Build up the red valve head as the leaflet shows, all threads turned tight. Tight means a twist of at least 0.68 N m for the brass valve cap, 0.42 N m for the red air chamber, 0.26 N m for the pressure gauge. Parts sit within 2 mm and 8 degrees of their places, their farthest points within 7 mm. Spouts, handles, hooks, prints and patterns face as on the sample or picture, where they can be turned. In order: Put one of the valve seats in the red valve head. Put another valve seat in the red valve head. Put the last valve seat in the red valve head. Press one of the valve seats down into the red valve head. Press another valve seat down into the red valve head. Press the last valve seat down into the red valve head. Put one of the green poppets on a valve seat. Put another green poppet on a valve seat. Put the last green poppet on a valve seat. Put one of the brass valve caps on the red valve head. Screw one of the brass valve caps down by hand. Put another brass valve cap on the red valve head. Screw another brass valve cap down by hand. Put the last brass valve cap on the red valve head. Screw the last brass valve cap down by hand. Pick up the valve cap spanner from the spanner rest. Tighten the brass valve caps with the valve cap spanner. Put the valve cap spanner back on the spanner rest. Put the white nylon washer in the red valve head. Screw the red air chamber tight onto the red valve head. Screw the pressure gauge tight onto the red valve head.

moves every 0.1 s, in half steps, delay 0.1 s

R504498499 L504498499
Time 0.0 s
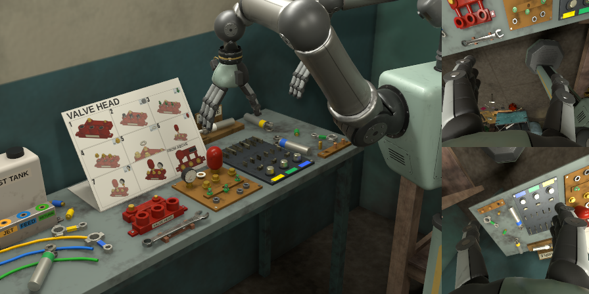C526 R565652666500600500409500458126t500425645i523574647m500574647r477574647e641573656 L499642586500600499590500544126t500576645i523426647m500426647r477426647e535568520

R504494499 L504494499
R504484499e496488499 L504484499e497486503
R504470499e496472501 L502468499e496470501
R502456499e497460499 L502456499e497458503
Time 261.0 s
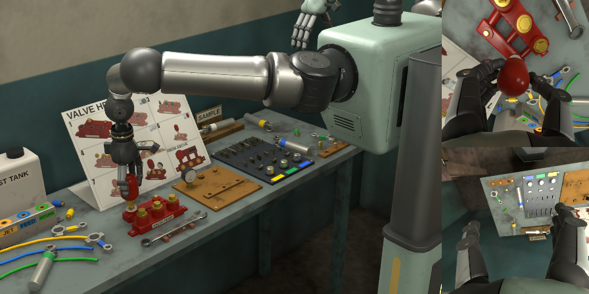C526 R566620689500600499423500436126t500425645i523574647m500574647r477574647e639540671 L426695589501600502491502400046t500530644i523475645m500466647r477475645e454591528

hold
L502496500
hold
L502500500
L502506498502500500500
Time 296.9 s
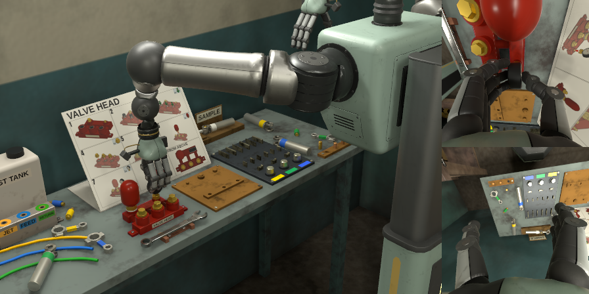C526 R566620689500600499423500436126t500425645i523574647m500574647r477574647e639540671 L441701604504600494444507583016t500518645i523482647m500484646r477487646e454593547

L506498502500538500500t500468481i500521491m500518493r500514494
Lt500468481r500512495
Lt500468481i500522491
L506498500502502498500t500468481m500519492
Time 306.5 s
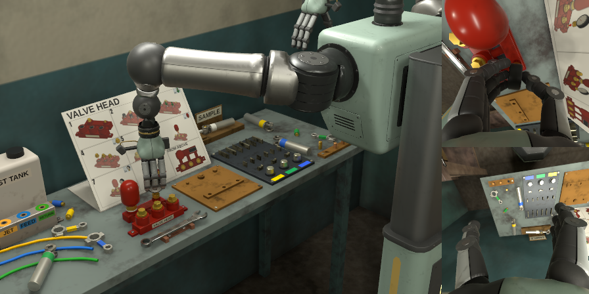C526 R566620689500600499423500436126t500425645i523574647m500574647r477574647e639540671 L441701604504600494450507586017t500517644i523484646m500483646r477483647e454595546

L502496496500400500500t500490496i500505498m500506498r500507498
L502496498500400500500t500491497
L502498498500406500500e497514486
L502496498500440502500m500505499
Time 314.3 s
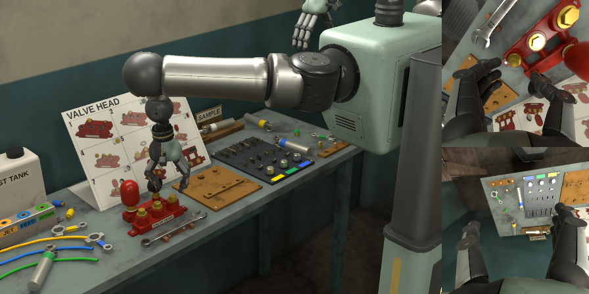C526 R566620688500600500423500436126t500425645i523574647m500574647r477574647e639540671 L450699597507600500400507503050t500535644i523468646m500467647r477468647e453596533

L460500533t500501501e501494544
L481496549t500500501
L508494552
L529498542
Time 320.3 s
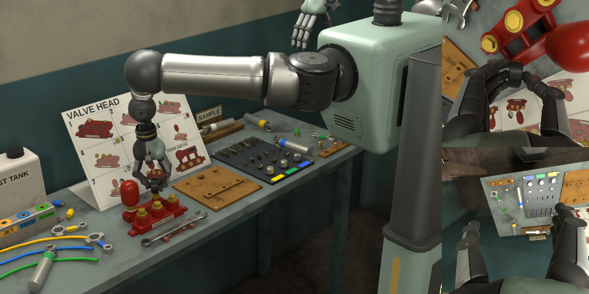C526 R566620689500600499423500436126t500425645i523574647m500574647r477574647e639540671 L441701605508600500400508495018t500519645i523483647m500483647r477483647e453597542

L502498500500518500500t500485493i500508497m500508497r500509497
L502498500500556500500t500473486i500515494m500515494r500515494
L502498500500584500500t500471484i500517493m500516493r500516493
L502496500500592500500t500471484i500518493m500518493r500517493
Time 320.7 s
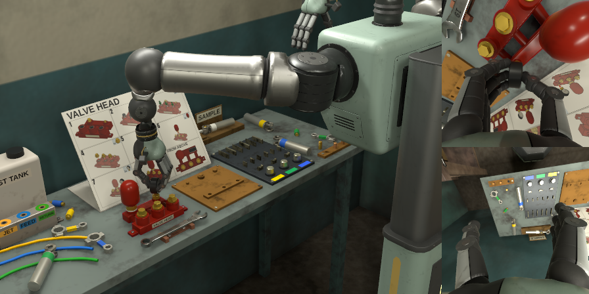C526 R566620689500600499423500436126t500425645i523574647m500574647r477574647e639540671 L442702605507600497408508538014t500517644i523484646m500484646r477485646e454595544

L504496500500596500500t500471484
L504496500500596500500i500519493m500518493r500517493
L502496500502578500500t500470483i500519492
L502496500502540500500
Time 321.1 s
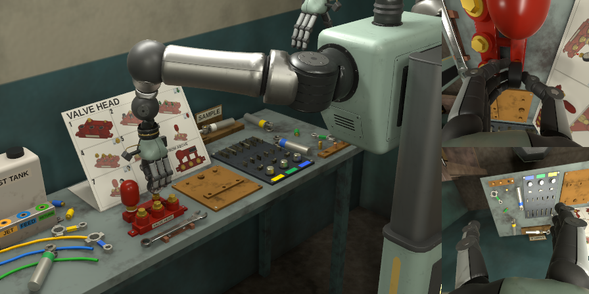C526 R566620689500600499423500436126t500425645i523574647m500574647r477574647e639540671 L442702605505600494442508581014t500517644i523482647m500484646r477488646e454592548

Lt500471484i500523490r500512495
L504496500500504500500
Lt500472485r500510496
Lt500484493i500513496m500510497r500506498
L504496500500500500500t500498500i500501500m500501500r500501500
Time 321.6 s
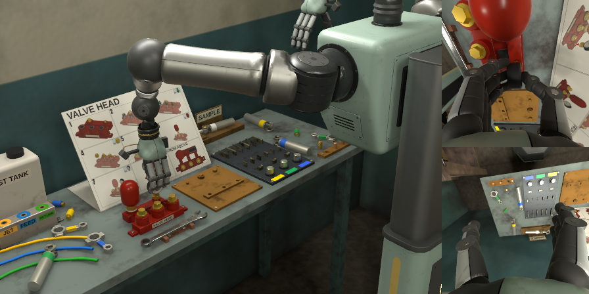C526 R566620689500600499423500436126t500425645i523574647m500574647r477574647e639540671 L441702605505600494446508584015t500517644i523481647m500484646r477489645e454592548

L504496500500498500500t500501500i500499500m500499500r500499500
L504496502
L504496500502496500500t500500499i500500499m500500499r500499499
L502494500502484500500t500500499i500500499m500499499
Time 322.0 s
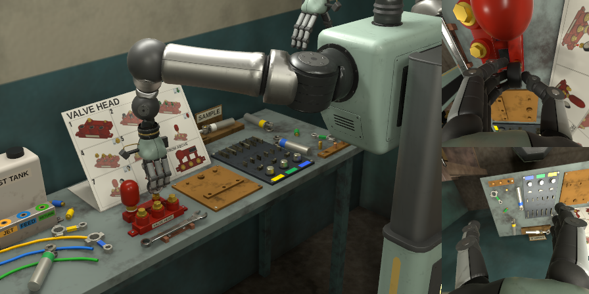C526 R566620689500600499423500436126t500425645i523574647m500574647r477574647e639540671 L442701605505600494445508583019t500519645i523479648m500482647r477487646e454592548

L502494500500474502500t500504499i500496499m500496499r500496499
L502496498500472502500t500509500i500493499m500491500r500488500
L502498498500478500500t500508501i500495500m500493501r500487501
L500498498500488500500t500505501i500498500m500496500r500491501
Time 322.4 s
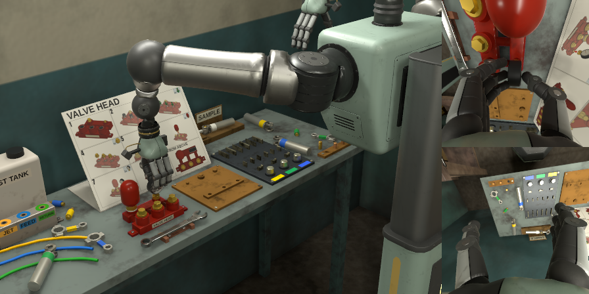C526 R566620689500600499423500436126t500425645i523574647m500574647r477574647e640540671 L442701605505600495431507572029t500524644i523475647m500477646r477480645e454593546

Lm500499500r500497501
hold
Lr500501500
L504494498
L504488500
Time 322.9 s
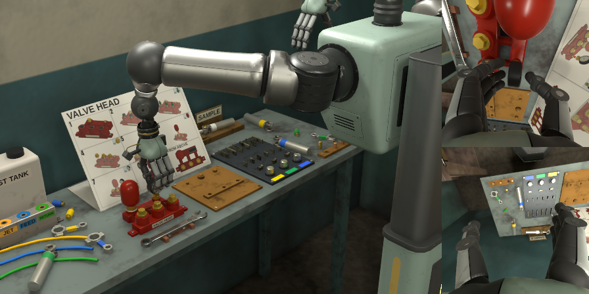C526 R566620689500600499423500436126t500425645i523574647m500574647r477574647e639540671 L442700605505600495429507570034t500527645i523474647m500475646r477474646e454593546

L502474500
L502454498
L506444498
L514448495
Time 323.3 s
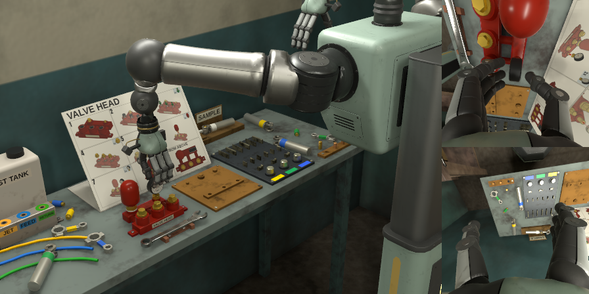C526 R566620689500600499423500436126t500425645i523574647m500574647r477574647e639540671 L442694605505600496429507570034t500527645i523474647m500475646r477474646e454589544

L529450490500500502500t500504500i500497500m500496500r500497500
L553446484502500504500t500507500i500494500m500493500r500494500
L571440479504500504500t500510500i500491500m500490500r500490500
L574438475504500504500t500512500i500489500m500489500r500489500e507462459
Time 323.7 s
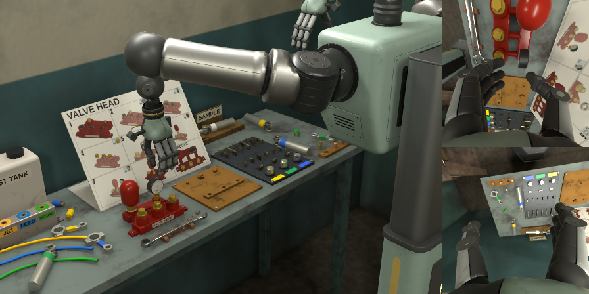C526 R566620689500600499423500436126t500425645i523574647m500574647r477574647e639540671 L452681602503600497429504570045t500532645i523469647m500469647r477469646e455585536

L569444477504500504500t500512500i500488500m500488500r500488500e510458471
L553458484t500510500
L531476490502500502500t500506500
L514490497
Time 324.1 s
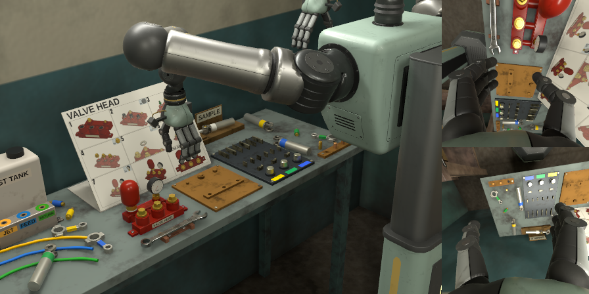C526 R567620689500600499423500436126t500425645i523574647m500574647r477574647e639540671 L463672599501600500429501570066t500542645i523458647m500458647r477459647e456579530

hold
hold
hold
L502498498
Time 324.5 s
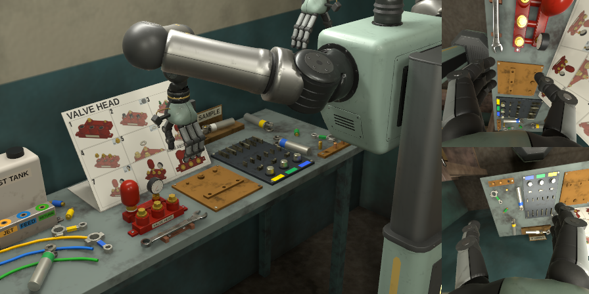C526 R566620689500600499423500436126t500425645i523574647m500574647r477574647e639540671 L463672599500600500429500570069t500544645i523457647m500457647r477458646e456579530

hold
hold
hold
hold
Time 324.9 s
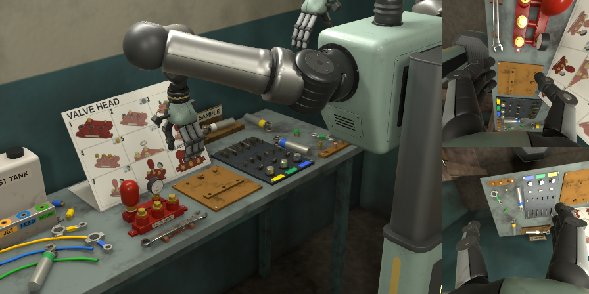C526 R566620689500600499423500436126t500425645i523574647m500574647r477574647e639540671 L463672599500600500429500570069t500544645i523457647m500457647r477458646e456579530

hold
hold
hold
hold
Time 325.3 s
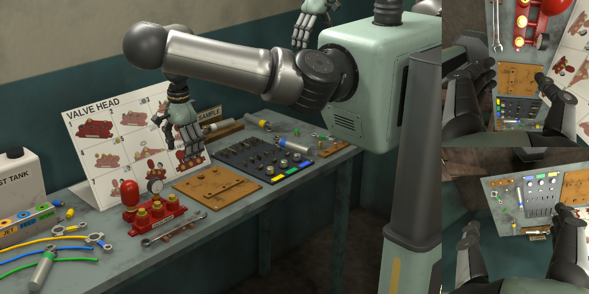C526 R566620689500600499423500436126t500425645i523574647m500574647r477574647e639540671 L463672599500600500429500570069t500544645i523457647m500457647r477458646e456579530

hold
hold
hold
hold
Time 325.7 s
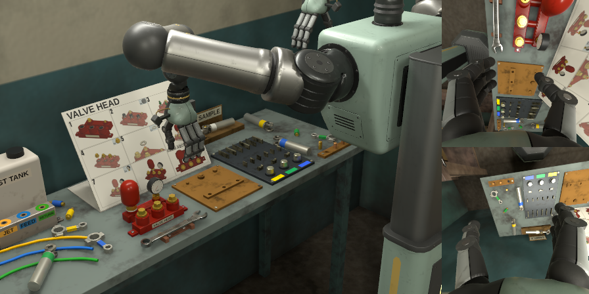C526 R566620689500600499423500436126t500425645i523574647m500574647r477574647e639540671 L463672599500600500429500570069t500544645i523457647m500457647r477458646e456579530

done
